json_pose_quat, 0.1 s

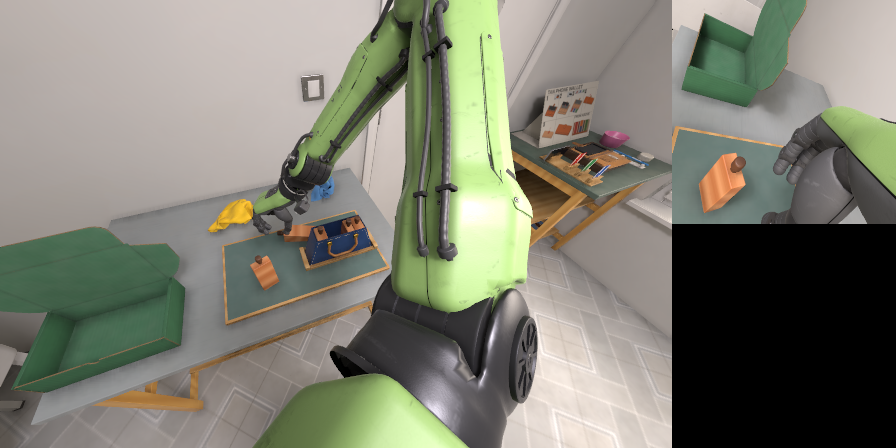R 464 -237 246, 0 0 -100, 84 55 0, 36, tips 15 21 124, 24 72 125, 6 72 125, -10 40 66. Base. Head -49 49. Camera 102 -59 691, 44 -50 -75, -75 -66 0
{"arm": {"position": [0.464, -0.237, 0.246], "rotation": [0.003, 0.476, 0.879, 0.000], "gripper": 0.036, "thumb": [0.015, 0.021, 0.124], "index": [0.024, 0.072, 0.125], "middle": [0.006, 0.072, 0.125], "ring": [-0.010, 0.040, 0.066]}, "base": [0.000, 0.000, 0.000], "head": [-0.850, 0.850]}

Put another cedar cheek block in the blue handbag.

{"arm": {"position": [0.463, -0.237, 0.246], "rotation": [0.003, 0.476, 0.879, -0.001], "thumb": [0.015, 0.022, 0.124], "ring": [-0.010, 0.041, 0.066]}, "base": [0.000, 0.000, 0.086]}
